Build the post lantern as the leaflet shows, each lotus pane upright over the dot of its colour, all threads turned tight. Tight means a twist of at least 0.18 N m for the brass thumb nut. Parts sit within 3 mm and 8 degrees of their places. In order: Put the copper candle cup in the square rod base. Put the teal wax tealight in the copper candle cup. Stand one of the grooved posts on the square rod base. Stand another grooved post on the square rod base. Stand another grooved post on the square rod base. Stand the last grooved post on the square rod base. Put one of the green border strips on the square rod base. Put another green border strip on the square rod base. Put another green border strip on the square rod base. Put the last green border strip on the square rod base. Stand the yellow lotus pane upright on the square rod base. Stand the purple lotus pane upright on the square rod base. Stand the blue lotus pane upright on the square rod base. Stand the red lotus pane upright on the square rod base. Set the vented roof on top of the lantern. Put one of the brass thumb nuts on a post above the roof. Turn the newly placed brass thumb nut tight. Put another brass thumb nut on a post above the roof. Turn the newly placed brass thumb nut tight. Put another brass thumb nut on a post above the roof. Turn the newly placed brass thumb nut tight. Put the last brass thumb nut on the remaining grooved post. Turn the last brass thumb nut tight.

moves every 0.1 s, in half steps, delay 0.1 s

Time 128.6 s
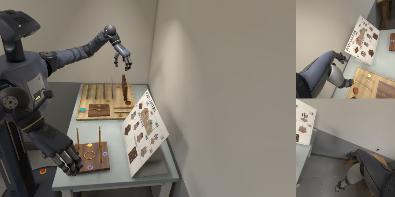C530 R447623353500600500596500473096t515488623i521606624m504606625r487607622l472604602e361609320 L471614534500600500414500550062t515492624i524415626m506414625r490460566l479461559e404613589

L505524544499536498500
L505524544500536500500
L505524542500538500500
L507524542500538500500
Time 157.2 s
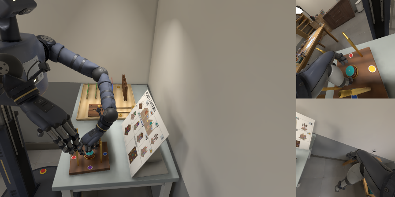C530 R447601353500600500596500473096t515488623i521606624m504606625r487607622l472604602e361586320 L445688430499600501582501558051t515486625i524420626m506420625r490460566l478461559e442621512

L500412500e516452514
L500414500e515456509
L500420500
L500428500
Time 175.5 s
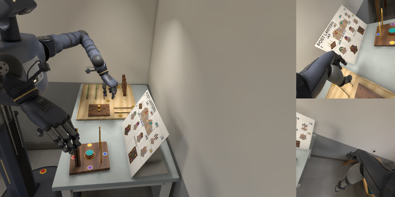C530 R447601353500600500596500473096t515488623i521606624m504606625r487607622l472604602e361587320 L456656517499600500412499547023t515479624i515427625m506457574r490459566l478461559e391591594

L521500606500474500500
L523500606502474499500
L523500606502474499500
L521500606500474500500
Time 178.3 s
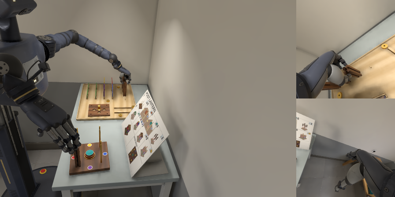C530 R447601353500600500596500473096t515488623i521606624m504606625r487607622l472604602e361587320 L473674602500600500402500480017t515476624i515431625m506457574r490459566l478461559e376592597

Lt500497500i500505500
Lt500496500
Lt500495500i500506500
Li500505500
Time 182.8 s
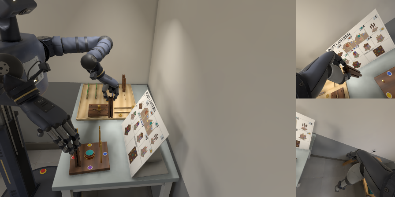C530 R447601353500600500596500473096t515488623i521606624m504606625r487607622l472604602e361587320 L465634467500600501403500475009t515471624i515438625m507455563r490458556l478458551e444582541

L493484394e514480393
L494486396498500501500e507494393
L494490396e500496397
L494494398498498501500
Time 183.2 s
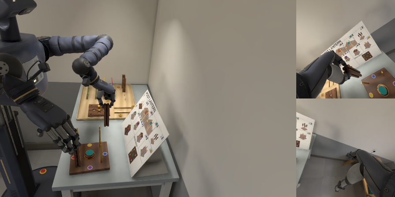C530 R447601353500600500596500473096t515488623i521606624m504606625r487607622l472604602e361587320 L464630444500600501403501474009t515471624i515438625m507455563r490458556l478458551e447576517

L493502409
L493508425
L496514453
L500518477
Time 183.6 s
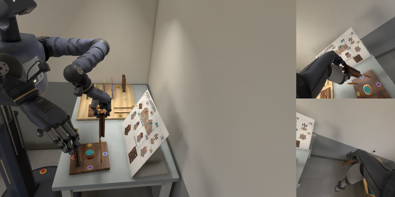C530 R447601353500600500596500473096t515488623i521606624m504606625r487607622l472604602e361587320 L462631424500600501404500473009t515471624i515438625m507455563r490458556l478458551e446577497

L500512494
hold
hold
hold
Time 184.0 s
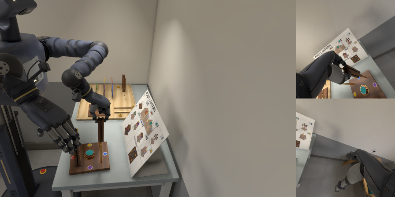C530 R447601353500600500596500473096t515488623i521606624m504606625r487607622l472604602e361587320 L462633421500600500404500473009t515471624i515438625m507455563r490458556l478458551e445579494

L500500500
L498502501
L498506501501500498500
L498510501
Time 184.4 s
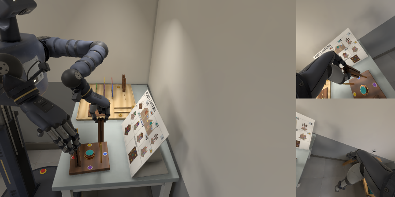C530 R447601353500600500596500473096t515488623i521606624m504606625r487607622l472604602e361587320 L462633421500600500404500473009t515471624i515438625m507455563r490458556l478458551e445579494

L498510501
L500510500
L500510500
hold
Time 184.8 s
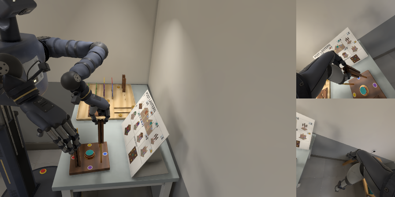C530 R447601353500600500596500473096t515488623i521606624m504606625r487607622l472604602e361587320 L462636420501600501404501473009t515471624i515438625m507455563r490458556l478458551e445580494

hold
hold
L498514501
L498528501
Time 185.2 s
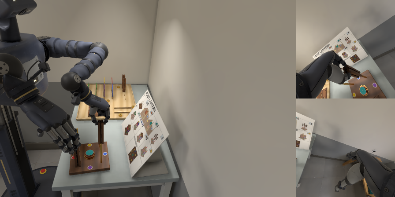C530 R447601353500600500596500473096t515488623i521606624m504606625r487607622l472604602e361587320 L462636420501600501404501473009t515471624i515438625m507455563r490458556l478458551e445581494

L498530501
L501528502
L501536502e502540501
L500548500e501562502
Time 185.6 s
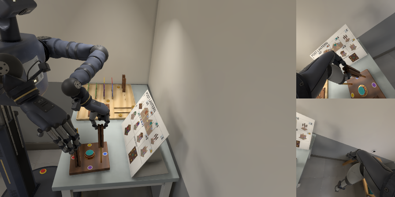C530 R447601353500600500596500473096t515488623i521606624m504606625r487607622l472604602e361587320 L462643421501600501404501473009t515471624i515438625m507455563r490458556l478458551e445584493

L500562500e498576501
L500570500e494580500
L498574501e490576503
L498570501e486574504
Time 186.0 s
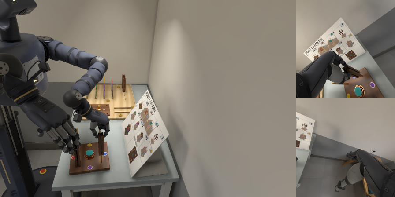C530 R447601353500600500596500473096t515488623i521606624m504606625r487607622l472604602e361587320 L462657421501600501404501473009t515471624i515438625m507455563r490458556l478458551e445599493

L500560500t503488497i502511497m500499499r500499500e485570504
L499544498t503487496i502512496e486554502
L499530498t503488497i502511497
L499520498t502491497i501509497
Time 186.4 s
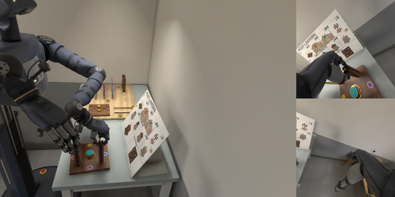C530 R447601353500600500596500473096t515488623i521606624m504606625r487607622l472604602e361587320 L462668421501600501404501473010t515470624i515437625m507454563r490457556l478458551e442614494

L499510498t500497499i500503499
L499502498t500501500i500499500
Lt500502500i500498500
Lt500503500i500497500
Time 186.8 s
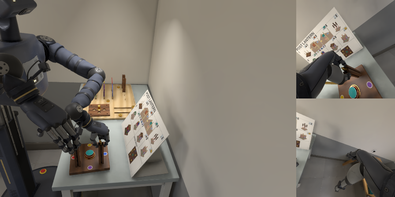C530 R447601353500600500596500473096t515488623i521606624m504606625r487607622l472604602e361587320 L462671421501600501404501473012t514472624i515436626m507454562r490457556l478458551e441615494

Lt500504500i500496500
Lt500505500i500494500m500499503r500502503l500502504
Lm500502507r500501503l500501503
Lm500501506r500502507l501502506
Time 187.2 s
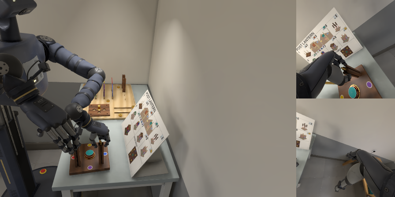C530 R447601353500600500596500473096t515488623i521606624m504606625r487607622l472604602e361587320 L462671420501600501404501473019t514476624i515430626m507454564r490458558l478459553e441615494

Lm500500506r500500504l501500503
Lm500500505r500501503l500500503
Lm500500502r500500502l500500502
Lm499500502
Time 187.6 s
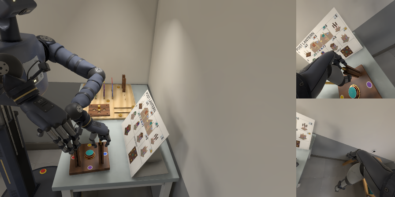C530 R447601353500600500596500473096t515488623i521606624m504606625r487607622l472604602e361587320 L462670420501600501404501473021t514478624i515428626m507456572r490459563l478460557e441615494

Lm499500502r500500502
Lr500500502l500500501
L500496500
L500476500m500501502
L500454500t501502501i500499500l501501501
L501444502
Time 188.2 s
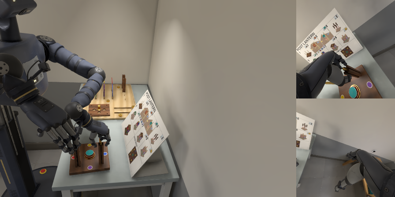C530 R447601353500600500596500473096t515488623i521606624m504606625r487607622l472604602e361587320 L462670420501600501404501473021t514478624i515428626m506456573r490459565l478460559e442614494

L500446506501500502500
L499458529
L500472558e516486556
L506482585e521472581
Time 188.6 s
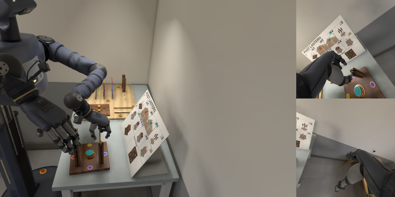C530 R447601353500600500596500473096t515488623i521606624m504606625r487607622l472604602e361587320 L462657423501600501404501473023t515480625i515427626m506457575r490459566l479461560e444610497

L507490606e522450600
L504494613e515448612
L502496613501502502500e502466611
L502498611e491482616
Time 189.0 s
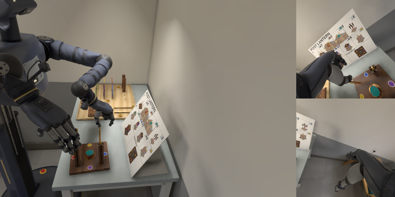C530 R447601353500600500596500473096t515488623i521606624m504606625r487607622l472604602e361587320 L463655441501600500404501473023t515480625i515427626m506457575r490459566l479461560e448602517

L504500613e480490615
L504502613e470492617
L504502613500502500500e461488611
L504500611e451484614
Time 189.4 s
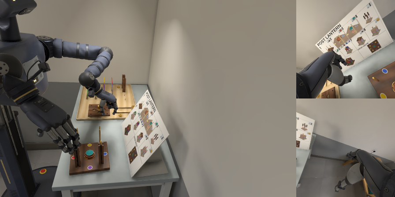C530 R447601353500600500596500473096t515488623i521606624m504606625r487607622l472604602e361587320 L463655468500600500403500474023t515480625i515427626m506457575r490459566l479461560e443599542

L504500611
L504502611
L504504611
L504502611500502500500
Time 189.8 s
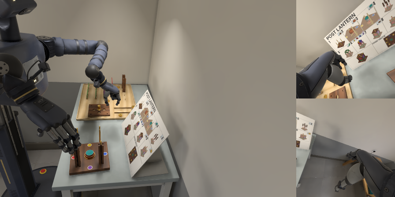C530 R447601353500600500596500473096t515488623i521606624m504606625r487607622l472604602e361587320 L464655493501600500403501475023t515480625i515427626m506457575r490459566l479461560e430596566

L504502613
L504502613
L504500611500502500500
L504500611
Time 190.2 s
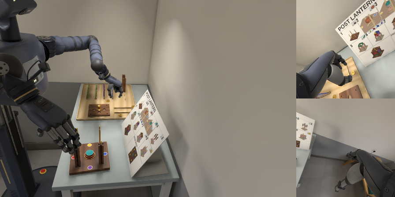C530 R447601353500600500596500473096t515488623i521606624m504606625r487607622l472604602e361587320 L465655517500600500403500476023t515480625i515427626m506457575r490459566l479461560e409595585

L504502611
L504504611
L504504613500502500500
L504502613
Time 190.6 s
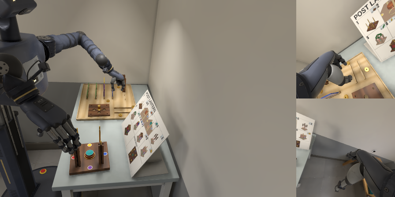C530 R447601353500600500596500473096t515488623i521606624m504606625r487607622l472604602e361587320 L466656538500600500403500477023t515480625i515427626m506457575r490459566l479461560e388593595

L504502611
L504502611500500500500
L504504611500502500500
L504504611
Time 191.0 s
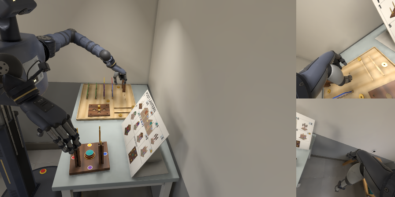C530 R447601353500600500596500473096t515488623i521606624m504606625r487607622l472604602e361587320 L467656562500600500402500478023t515480625i515427626m506457575r490459566l479461560e373591598

L506506610
L504508613
L504510611500502500500
L504512611
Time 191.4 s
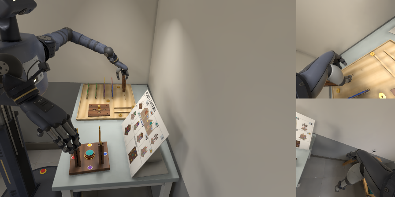C530 R447601353500600500596500473096t515488623i521606624m504606625r487607622l472604602e361587320 L468658590500600499402500479023t515480625i515427626m506457575r490459566l479461560e367590598

L505516606
L504522594
L503526576
L502528549
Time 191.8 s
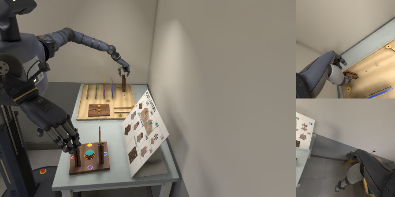C530 R447601353500600500596500473096t515488623i521606624m504606625r487607622l472604602e361587320 L468661612500600499402500480023t515480625i515427626m506457575r490459566l479461560e369590598

L500524525
L500514508
hold
hold
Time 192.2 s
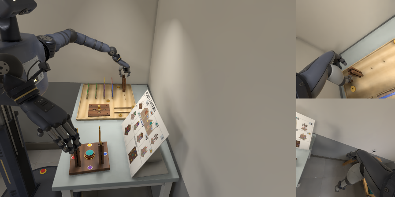C530 R447601353500600500596500473096t515488623i521606624m504606625r487607622l472604602e361587320 L469666620500600499402500480023t515480625i515427626m506457575r490459566l479461560e372591598

L500512500502502501500
L502524499
L502528499
L500526500t500498500i500501500
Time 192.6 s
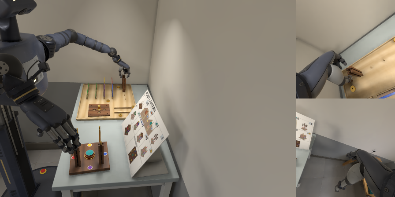C530 R447601353500600500596500473096t515488623i521606624m504606625r487607622l472604602e361587320 L469669620499600500402500481023t515480625i515427626m506457575r490459566l479461560e373592598

L500522500t500493499i500505499m500500499l500500499
L500516500t500497500i500503500l500499500
L500508500l500499500
Lt500502500l500500501
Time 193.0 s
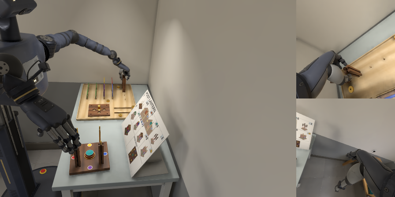C530 R447601353500600500596500473096t515488623i521606624m504606625r487607622l472604602e361587320 L469673620499600500402499481018t515476625i515430625m506457574r490459566l479461559e375593597

L500500500m500500501
Lt500494500i500506500
Lt500494500
Li500506500
Lt500495500i500506500
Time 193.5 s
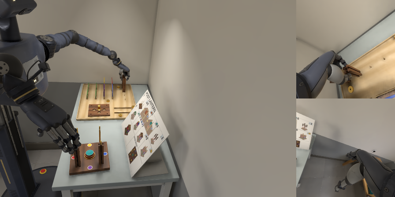C530 R447601353500600500596500473096t515488623i521606624m504606625r487607622l472604602e361587320 L469674620499600500402500481012t515473625i516434626m506457574r490459566l479461560e375593597

Lt500498499i500503499
Lt500493498i500507498m500500498r500500499l500500498
Lt501489496i502510496m500500497r500500497l501500497
hold
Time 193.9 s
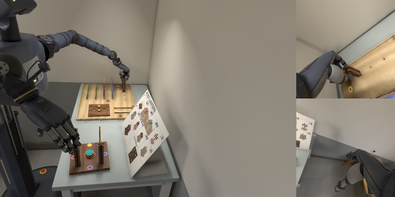C530 R447601353500600500596500473096t515488623i521606624m504606625r487607622l472604602e361587320 L469674620499600500402500481010t515471625i515436626m506457574r490459566l479461560e375593597

Lt501489497i502511497m500500497r500500497l501500497
Lm500500497r500500497
Lm500500497l500500498
Lm500500497r500500497l500500498
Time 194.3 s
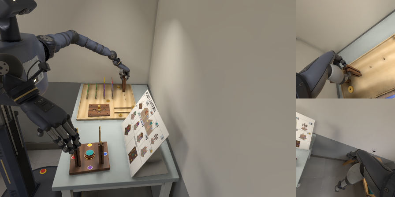C530 R447601353500600500596500473096t515488623i521606624m504606625r487607622l472604602e361587320 L469674620499600500402500481009t515470624i516437625m506457570r490459562l479461556e375593597

hold
L500488500m500500497r499500497l500499498
L500464500
L498442494500504500500m500500497r500499498l500499498
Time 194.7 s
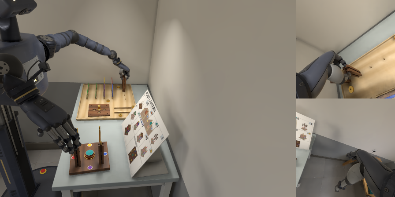C530 R447601353500600500596500473096t515488623i521606624m504606625r487607622l472604602e361587320 L469673620499600500402499481009t515470624i516437625m506457567r490460559l479460554e375593597

L495430483500508500500
L493430458500514500500
L492440430500520500500m500499498r499499499l500499499
L489452410500524500500t501488497
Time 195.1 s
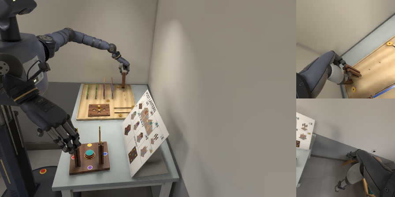C530 R447601353500600500596500473096t515488623i521606624m504606625r487607622l472604602e361587320 L468658613500600501401500489009t515470624i516437625m506457564r490459557l479459552e369590598

L487462402498526501500t501487497i501513496m500499499r499499499
L484468399498528501500t501485496i501514495r500498499
L484474397498528501500
L483478395498528501500
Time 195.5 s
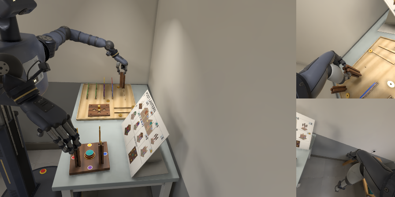C530 R447601353500600500596500473096t515488623i521606624m504606625r487607622l472604602e361587320 L465650592500600501400500509009t515470624i515437625m506456563r490457556l478458551e363588598

L483480395498530501500
L484480397501530502500
L483482395501532502500
L481484395498532501500
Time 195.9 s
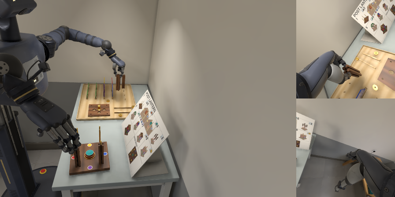C530 R447601353500600500596500473096t515488623i521606624m504606625r487607622l472604602e361587320 L461645569500600502405499530009t515470624i515437625m506455563r490457556l478459551e362587598

L479484396498532501500
L479484396498532501500
L479486396498532501500
L479486396498532501500
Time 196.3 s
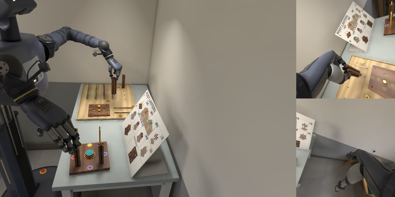C530 R447601353500600500596500473096t515488623i521606624m504606625r487607622l472604602e361587320 L457642546500600501415500552009t515470624i515437625m506455563r490457556l478459551e367588598

L477484396498532501500
L475484397499530502500
Re500502500 L475484397500530500500e565504489
L475486397500530500500e571500488
